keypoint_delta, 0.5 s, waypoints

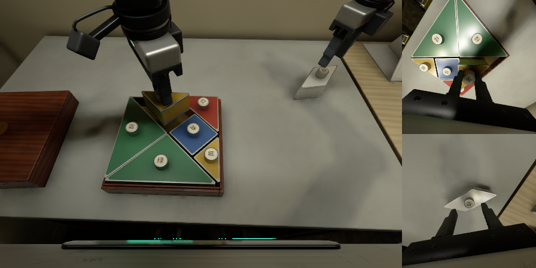R 327 291 407, 0 100 -1, 83 0 56, 56. L -74 260 256, 0 100 0, -49 0 87, 27. Base. Head 0 58. Camera 1258, 0 85 53, 100 0 0

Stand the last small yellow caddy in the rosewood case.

R499500500501500501502499500 L504511500512500478487500524 B500500500
